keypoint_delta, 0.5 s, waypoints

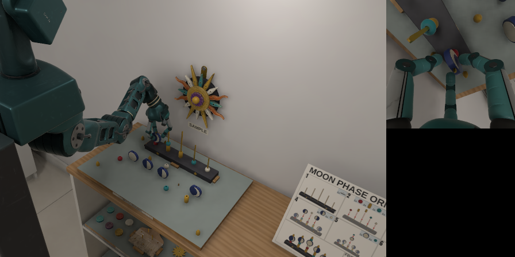R -90 856 1133, 1 100 0, -99 1 13, 33, tips 0 -25 152, 22 12 152, -22 12 153. Base. Camera 952, 5 58 81, 100 -8 0

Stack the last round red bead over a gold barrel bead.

R500375500504501499495501501t500499501i500499500m500500500 B500500500
